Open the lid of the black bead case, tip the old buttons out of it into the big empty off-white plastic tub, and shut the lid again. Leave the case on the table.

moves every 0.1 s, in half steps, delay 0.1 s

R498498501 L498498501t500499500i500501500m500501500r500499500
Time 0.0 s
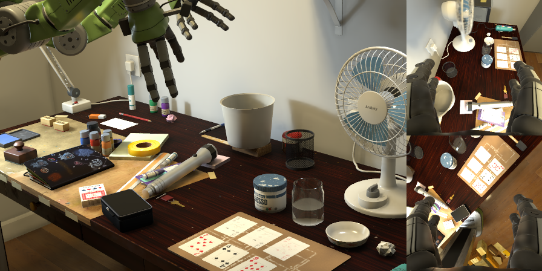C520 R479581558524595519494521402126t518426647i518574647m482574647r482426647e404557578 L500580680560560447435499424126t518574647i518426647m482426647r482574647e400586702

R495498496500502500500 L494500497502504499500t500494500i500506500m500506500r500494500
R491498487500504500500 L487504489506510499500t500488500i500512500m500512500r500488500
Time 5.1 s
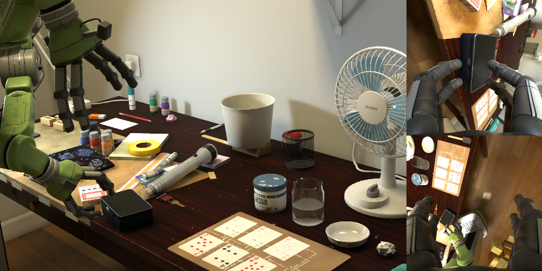C520 R453581516530595508455521413126t518426647i518574647m482574647r482426647e393557565 L430670601560568543556426539042t518529647i518471646m482471646r482529646e380592642

L521534513
L521518513
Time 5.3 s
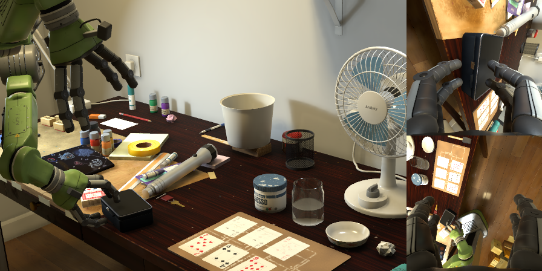C520 R453581516530595508455522413126t518426647i518574647m482574647r482426647e393557565 L433674603561567543555425538042t518529647i518471646m482471646r482529646e381589639

L516508512
L509494509
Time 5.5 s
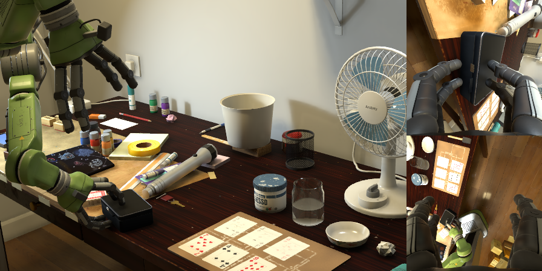C520 R453581516530595508455522413126t518426647i518574647m482574647r482426647e393557565 L435675604561567543555426538042t518529647i518471646m482471646r482529646e382589639

L503480505
L500464504
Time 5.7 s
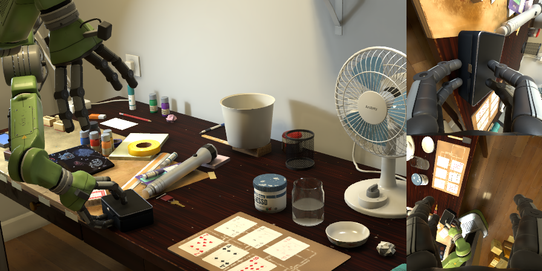C520 R453581516530595508455522413126t518426647i518574647m482574647r482426647e393557565 L435674604561567543555426538042t518529647i518471646m482471646r482529646e382592642

L503452505
L508446510
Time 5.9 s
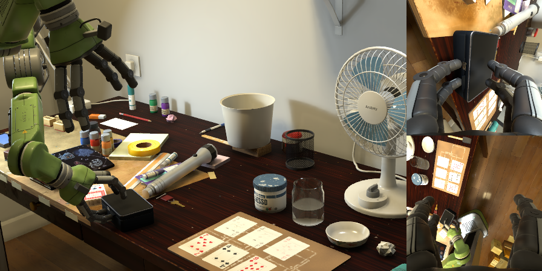C520 R453581516530595508455522413126t518426647i518574647m482574647r482426647e393557565 L436669604561567542555426539042t518529647i518471646m482470647r482529646e381595647

L516442512m500501500
L525440516500500500500
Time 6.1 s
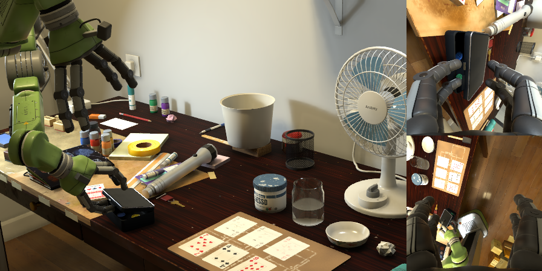C520 R453581516530595508455522413126t518426647i518574647m482574647r482426647e393557565 L437662605561568542555426539042t518529647i518471646m482470647r482529646e381597651

L535442522499500503500
L542448527497500504500
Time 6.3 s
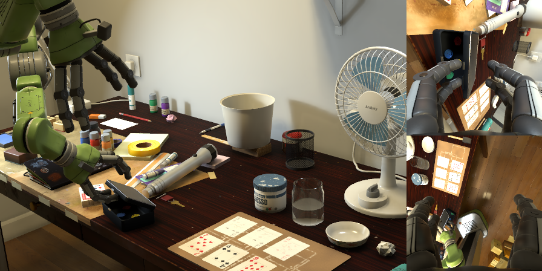C520 R453581516530595508455522413126t518426647i518574647m482574647r482426647e393557565 L441656607560569541557427539042t518529647i518471646m482471647r482529646e382598654

L550458532496500505500
L556468535497498506500
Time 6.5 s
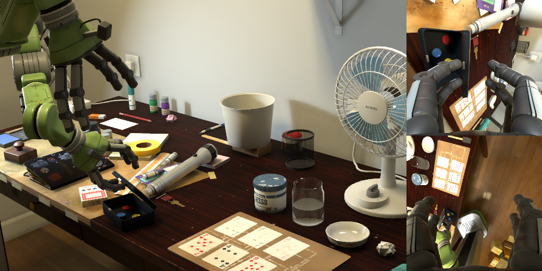C520 R453581516530595508455522413126t518426647i518574647m482574647r482426647e393557565 L447651611558571540558429540042t518529647i518471646m482471647r482529646e383599658

L556480535497498506500
L552492533495500507500
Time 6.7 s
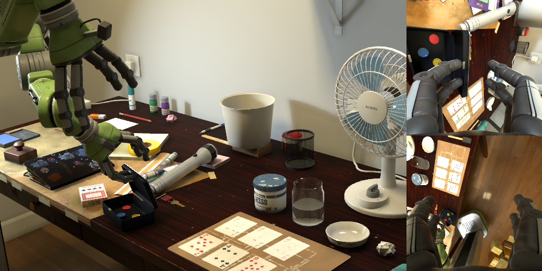C520 R453581516530595508455522413126t518426647i518574647m482574647r482426647e393557565 L453649614556573539560432542042t518529647i518471646m482471647r482529646e386599660

L545500528497500506500
L535502522497502504500t500503500i500497500m500497500r500503500
